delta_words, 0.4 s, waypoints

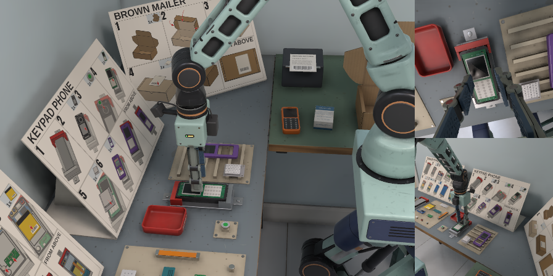R -64 803 898, 1 100 0, 13 0 99, 40. Camera 870, -3 61 79, 100 5 0

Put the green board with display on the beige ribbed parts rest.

R left 8 down 3 near 7 tipaway 0
